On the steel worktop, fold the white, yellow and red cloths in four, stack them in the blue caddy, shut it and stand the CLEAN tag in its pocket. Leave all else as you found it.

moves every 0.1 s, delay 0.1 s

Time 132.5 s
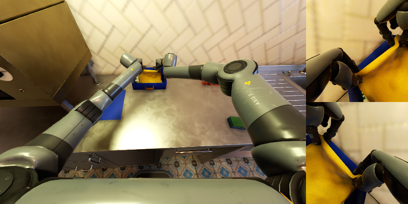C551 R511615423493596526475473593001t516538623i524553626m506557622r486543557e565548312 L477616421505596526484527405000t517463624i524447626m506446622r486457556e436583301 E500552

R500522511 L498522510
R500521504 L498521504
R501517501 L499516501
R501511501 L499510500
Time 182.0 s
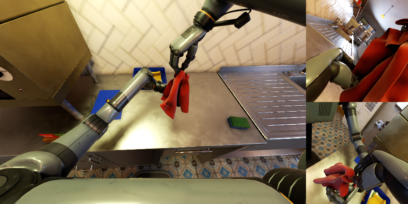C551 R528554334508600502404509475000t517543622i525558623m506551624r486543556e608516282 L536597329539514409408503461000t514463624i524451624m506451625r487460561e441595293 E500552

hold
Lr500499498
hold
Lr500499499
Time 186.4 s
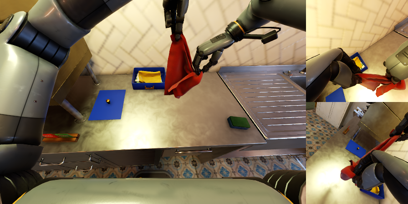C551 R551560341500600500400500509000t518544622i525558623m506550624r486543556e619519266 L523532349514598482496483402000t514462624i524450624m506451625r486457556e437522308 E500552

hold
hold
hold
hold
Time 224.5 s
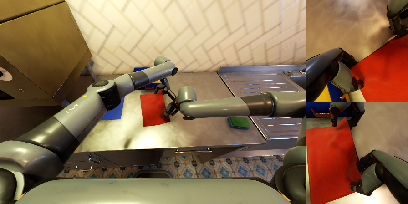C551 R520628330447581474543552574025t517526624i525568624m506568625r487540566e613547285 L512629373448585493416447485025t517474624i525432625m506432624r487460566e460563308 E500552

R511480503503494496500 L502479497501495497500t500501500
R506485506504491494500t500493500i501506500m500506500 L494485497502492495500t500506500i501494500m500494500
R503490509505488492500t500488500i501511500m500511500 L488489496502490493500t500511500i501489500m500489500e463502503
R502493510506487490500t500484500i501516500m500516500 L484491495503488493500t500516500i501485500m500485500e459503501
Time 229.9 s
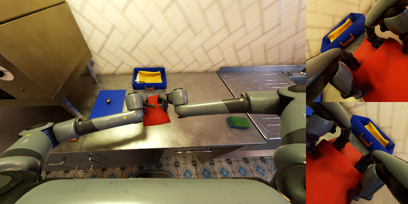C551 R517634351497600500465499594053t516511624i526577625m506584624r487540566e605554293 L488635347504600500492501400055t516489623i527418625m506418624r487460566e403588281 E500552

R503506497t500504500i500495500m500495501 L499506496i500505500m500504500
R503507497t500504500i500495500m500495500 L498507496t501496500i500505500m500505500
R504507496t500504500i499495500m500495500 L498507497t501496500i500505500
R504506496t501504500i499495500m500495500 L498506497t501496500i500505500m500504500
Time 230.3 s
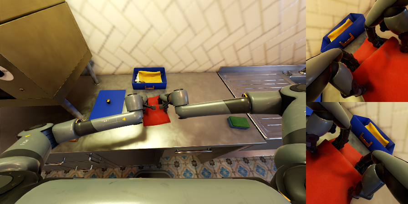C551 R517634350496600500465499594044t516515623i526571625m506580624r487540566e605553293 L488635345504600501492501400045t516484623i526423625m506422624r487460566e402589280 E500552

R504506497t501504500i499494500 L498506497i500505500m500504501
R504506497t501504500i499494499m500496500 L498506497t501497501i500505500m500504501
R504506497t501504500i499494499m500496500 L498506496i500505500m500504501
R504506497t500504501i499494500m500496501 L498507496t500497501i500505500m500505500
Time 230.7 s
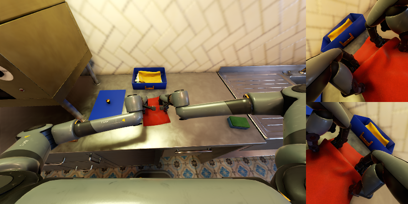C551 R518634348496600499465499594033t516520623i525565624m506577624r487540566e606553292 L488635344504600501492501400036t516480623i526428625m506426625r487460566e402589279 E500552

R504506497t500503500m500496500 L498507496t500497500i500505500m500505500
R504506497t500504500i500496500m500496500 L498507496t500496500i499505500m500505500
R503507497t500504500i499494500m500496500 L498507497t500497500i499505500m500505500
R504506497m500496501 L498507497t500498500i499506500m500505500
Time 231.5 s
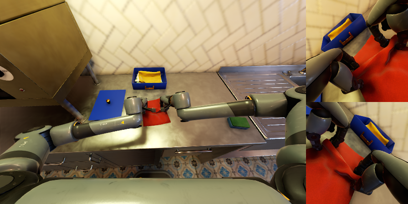C551 R518634346496600499465499594014t516530624i524554625m506568624r487540566e607553291 L488635341504600501492501400015t517470623i525440624m506437624r487460566e401589278 E500552

R505506497m500496500 L498506497t500499501i500504500m500504500
R505506497t501505500i500498499m500495500 L497506497t500499501i500504500m500504500
R504505499t501506500 L497505498t500498501i500505500m500504501
R503504499m500495500 L497504499t500497501i499505500m500504501
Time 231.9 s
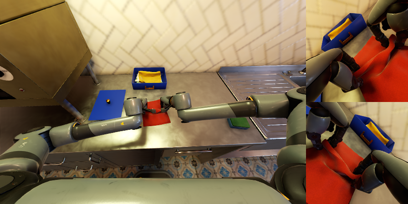C551 R519634345496600499465500594008t517534624i524554626m506563625r487540566e608553290 L488635340504600501492501400008t517467623i524444625m506442624r487460566e400589277 E500552

R503504500t500501500m500495500 L498504500t500496500i499506500m500505500
R503503500m500494500 L498504500t500494500i499507499m500506500
Rm500494500 L498504500t500493499m500506499
Rm500494499 Lt500497499i500503499m500506499
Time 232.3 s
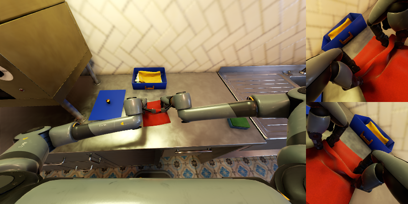C551 R519633344496600499465500594006t517534624i524554625m506560625r487540566e608553290 L488635340504600500493501400003t517466625i524447626m506446625r487460566e400589277 E500552

Rm500493499 Lt500495499i500504499m500502499
Lt502483495i499509497m500506497r500499499
Rt500505499m500498499 L498504500t503472489i499515494m500511493r500500497
R502504500t502518495i499490497m500493496r500500499 Lt505464484i498519492m500515491
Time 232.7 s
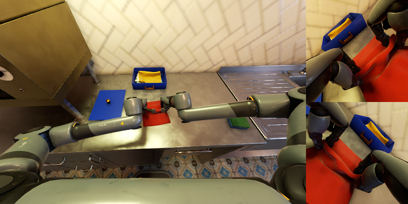C551 R519633344496600499465500594005t517533625i524553625m506556626r487540566e608553290 L488635340504600500493501400001t516465625i524448625m506448625r487460566e400589277 E500552

Rt503529489i499485494m500488493r500500497 Lr500500497
Rt504535484i498481491m500484491 Lr500500497
Rr500500497 Lr500500497
Rr500500497 Lr500500497
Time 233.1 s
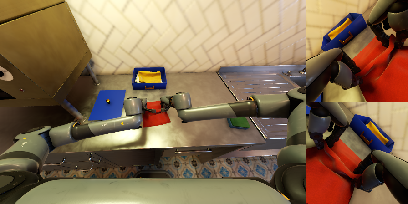C551 R519633344496600499465500594002t517535624i524553626m506556625r487540564e608553290 L488635340504600500493501400000t516465624i524449625m506448624r487460562e400589277 E500552

Rm500485492r500500497 Lr500500497
R502501501500501499500r500500497 L498501501
R502488501501503499500r500500497 L497488503500503501500r500499498
R500473501502505499500e501485500 L496473506502505501500
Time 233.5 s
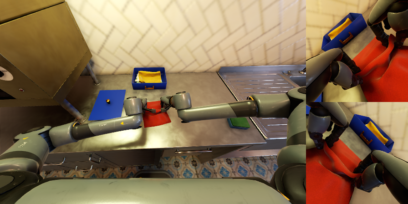C551 R519632344497600499466500594002t517536624i524554626m506555624r487541560e608553290 L488634340504600500492500400000t516464624i524448625m506448624r487460558e400589277 E500552

R499465503503505499500r500501498 L496464508503505501500i498519491r500499499
R498463505503504500500 L495462510503504501500r500499499
R497464509503503500500r500501499 L494463512503503501500r500499499
R496464513504501499500r500501499 L494462515504503501500r500499499e495482511
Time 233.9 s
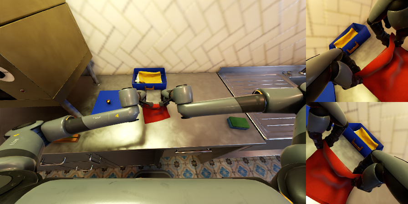C551 R518616347497600504473495596001t516536624i524553625m506555624r487542558e609546290 L486618345503600505485505401000t516464624i524448625m506448624r487458557e398583280 E500552

R495463517504500499500r500501499e496481503 L493462518504502501500e495481511
R495466517504500500500r500501499e496481503 L493464517504501501500r500499500e497483509
R497479510 L495478510
L498492503
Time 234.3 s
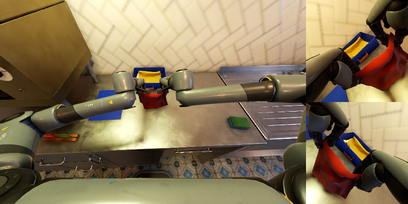C551 R516602352497600509473490596001t516536624i524554626m506555624r486543556e607538291 L484604351502600510483510402000t516464624i524447625m506448624r486457556e397575284 E500552

L499498501501500500500
L499499500
hold
hold
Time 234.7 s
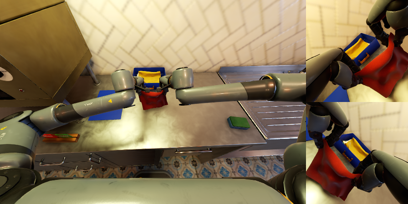C551 R516602352497600509473490596001t516536624i524554626m506555624r486543556e607538291 L484604351502599510483510402000t516464624i524447625m506448624r486457557e396575284 E500552

hold
hold
hold
hold
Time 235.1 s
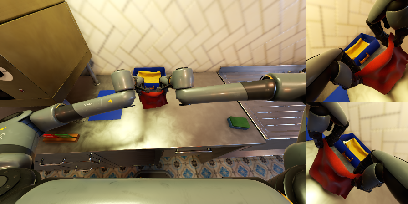C551 R516602352497600509473490596001t516536624i524554626m506555624r486543556e607538291 L484604351502599510483511402000t516464624i524447625m506448624r486457557e396575284 E500552

hold
hold
hold
hold
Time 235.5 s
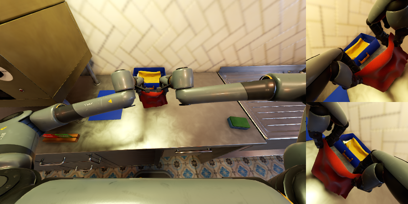C551 R516602352497600509473490596001t516536624i524554626m506555624r486543556e607538291 L484604351502599510483511402000t516464624i524447625m506448624r486457557e396575284 E500552

hold
hold
hold
hold
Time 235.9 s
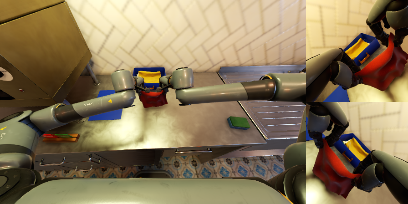C551 R516602352497600509473490596001t516536624i524554626m506555624r486543556e607538291 L484604351502599510483511402000t516464624i524447625m506448624r486457557e396575284 E500552

hold
hold
hold
hold
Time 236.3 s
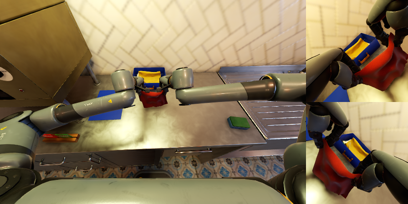C551 R516602352497600509473490596001t516536624i524554626m506555624r486543556e607538291 L484604351502599510483511402000t516464624i524447625m506448624r486457557e396575284 E500552

hold
hold
R500501507501499500500 L498500507501501500500
R499502515503499500500 L497500515502501500500
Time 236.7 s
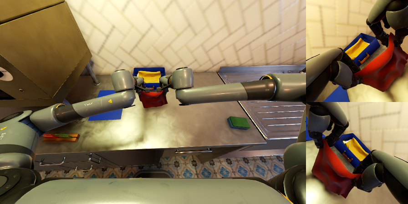C551 R516602353497599510473490596001t516536624i524554626m506555624r486543556e607538291 L484604351502599510483511402000t516464624i524447625m506448624r486457557e396575284 E500552

R497503527504499501500 L495501528504501500500
R496504539506499502500 L495502539506501499500
R496504546506499502500 L495502546507501499500
R496503549506499502500e484507514 L495500549507501499500
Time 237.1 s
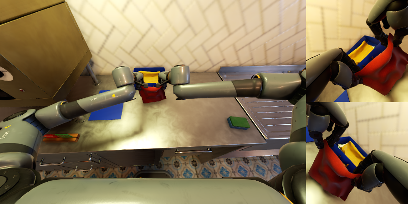C551 R514603369495598517472482594001t516536624i524554626m506555624r486543556e603543295 L482605367503598518481518404000t516464624i524448625m506448624r486457557e399576286 E500552

R497502550506499501500 L495499550506501498500e512497513
R497501550506500501500 L495499550506500498500e515496515
R497503549505500502500 L495501550505500499500
R498506549504500501500 L496504550504500499500
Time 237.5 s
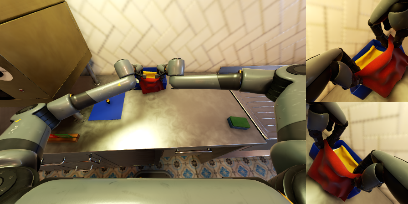C551 R512604388493597523471476593001t516536624i524554626m506555624r486543556e596544300 L481606387505597524481525405000t516464624i524448625m506448624r486457557e404575291 E500552

R499510548 L497508549
R498513546 L497511546
R498516542e465510513 L496513542
R499518537 L496515537
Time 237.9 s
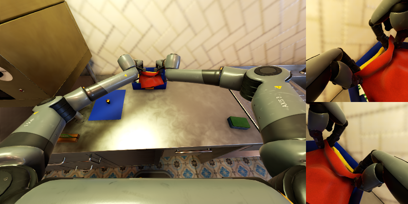C551 R511609409492597525472474592001t516536624i524554626m506555624r486543556e583550307 L480610407506596526481526406000t516464624i524448625m506448624r486457557e415574298 E500552

R499519532 L497517532
R500521528 L497518528
R500520522 L498519522
R500519515 L498518516
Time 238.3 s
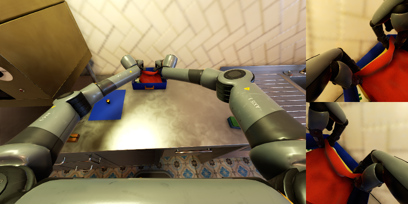C551 R511617422492596525472474592001t516536624i524554626m506555624r486543556e567555311 L479619420506596526480527406000t516464624i524447625m506448624r486457557e428573304 E500552

R500514509501500500500 L498513510
R500508505 L498507505
R501504502
L499500500
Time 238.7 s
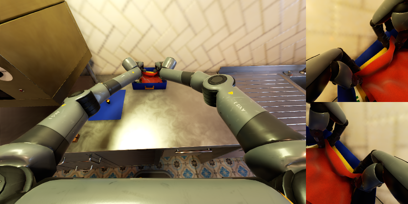C551 R510622425492596525472473592001t516536624i524554626m506555624r486543556e557560311 L479624424506596526481527406000t516464624i524448625m506448624r486457557e436573306 E500552

hold
L499500500
R501500500502500499500t504531486i498480492
R501500500506500498500t503523491i499488495m500492495r500499502 Lt503476490i499512495m500508495r500501502
R501500499511499497500t501505497i500502498m500503498r500499505 Lt501494497i500497499m500495499r500502506
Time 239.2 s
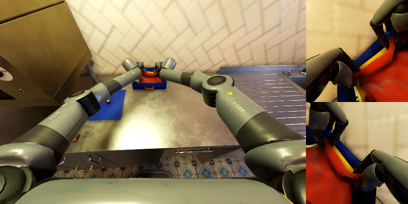C551 R510623426492596527471472592001t516536624i524554626m506555624r486543556e557561311 L479624424506596527481527406000t516464624i524447625m506448624r486457557e437574306 E500552

R500499503510498498500t501493500i501511499m500510500r500497507 L499497505t500507499i501488499m500487500r500501507
R500496512t500490500i501510499m500510501r500498507 L498493514t500510500i501491498m500487500r500501506
R499490517t500489501i501511500m500508501r500499505 L499487518t500513501i501488499m500490501r500501505
R497483516t500495500i500505500m500503500r500500503 L499483516t500506500i501495500m500496500
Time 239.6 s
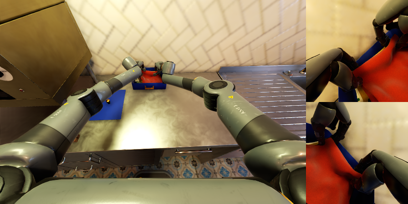C551 R511621429494593537469463588018t517530623i525564625m506565624r487540564e553564310 L478622428506596526481527406017t517470623i525437624m506435624r487459564e444569308 E500552

R499477509t500499500i500501500e488483504 L498477509t500501500
R501471502e514476505 L498469501501499500500m500499500
R508472494499501499500e535472505 L495466494m500495501
R512474486498501500500e547469502 L492471484498498500500m500495501e453496496
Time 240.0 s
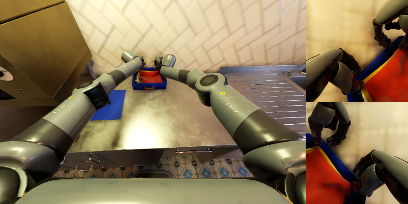C551 R511612433494592538469462587023t517527623i525566625m506566624r487540566e552558312 L478614431506596527481528406021t517473623i525433624m506437624r487460567e445565310 E500552

R519476477496500500500e552467497 L487475474497497500500m500499500
R526480468494500500500e554469491 L483480466497496501500
R531484463493501500500e550469486 L479484461496495501500m500501500
R535487462492501500500 L477487458495495500500
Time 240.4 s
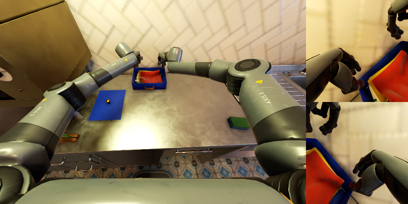C551 R519602423495594533470467589022t517527623i525566625m506566624r487540566e574545310 L472603421504597525485525404023t517473623i525433624m506433624r487460567e424565305 E500552

R536489463492500500500 L476489458495495500500
R536490463491500500500 L476490459495494501500
R526493471493500500500 L482493469496496501500
R512497486496500500500 L492497485
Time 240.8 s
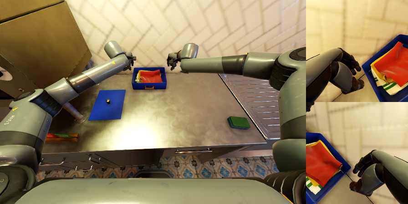C551 R534597407496597523471477593022t517527623i525566625m506566624r487540566e593533301 L462597403501598519493519402022t517473623i525433624m506434624r487460567e406565297 E500552

hold
hold
hold
hold
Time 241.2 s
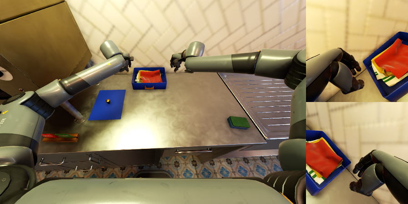C551 R537596404496598520471480593022t517527623i525566625m506566624r487540566e596531299 L460596400501598517494517402022t517473623i525433624m506434624r487460567e403565294 E500552

hold
R500499498 L500498498
R500499499 L500499499
hold
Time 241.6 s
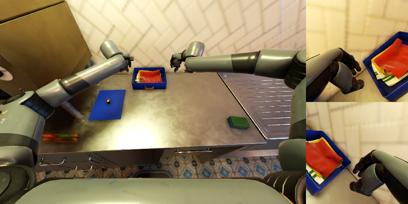C551 R537596404496598520471480593022t517527623i525566625m506566624r487540566e596531299 L460596400501598517494517402022t517473623i525433624m506434624r487460567e403564295 E500552

hold
R500500499 L500500499
Ri500501500
Rt500495501i501507502m500503501r500500502
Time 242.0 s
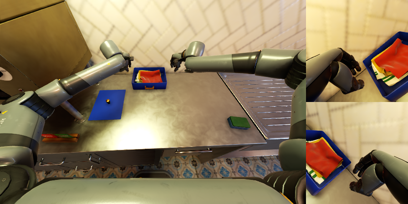C551 R537596403496598520471480593022t517527623i525566625m506566624r487540566e596531299 L460596399501598517494517402022t517473623i525433624m506434624r487460567e403564294 E500552

Rt500482502i502520503m500514503r500500516
Rt500470501i503528501m500523503r500514541
Rt500467498i503527498m500534500r497543551
Rt500477496i502521496r495566535
